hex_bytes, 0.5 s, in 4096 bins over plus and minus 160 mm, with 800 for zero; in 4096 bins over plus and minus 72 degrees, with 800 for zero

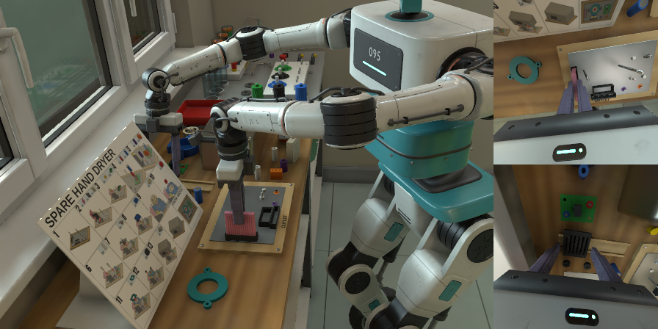R -298 716 1252, -6 98 -20, 96 0 -28, 78. L -69 684 955, 0 100 0, 18 0 98, 9. Base. Camera 764, -4 50 87, 100 8 0

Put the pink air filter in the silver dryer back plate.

8008008008008008006487FF7FE878800800800FFB800800800
